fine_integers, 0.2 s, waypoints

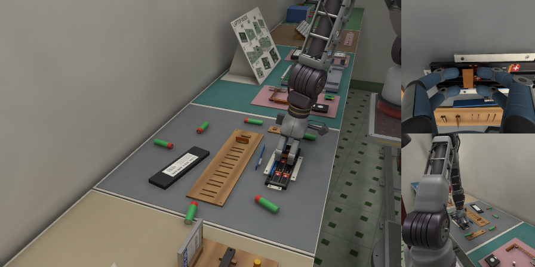R 592 313 7, 12 0 -99, -1 100 0, 29, tips 18 -22 131, 18 23 131, -18 22 131, -18 -23 130. Base. Camera 459 1222 583, 36 -80 -49, -91 -41 0
59220,31293,703,-125,30258,-11,2904,1842,-2242,13057,1842,2262,13060,-1842,2211,13051,-1842,-2255,13049,0,0,0

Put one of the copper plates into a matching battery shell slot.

59222,31293,703,-127,30260,-14,2325,1842,-1792,13057,1842,1912,13060,-1842,1861,13050,-1842,-1905,13049,-3,11,0
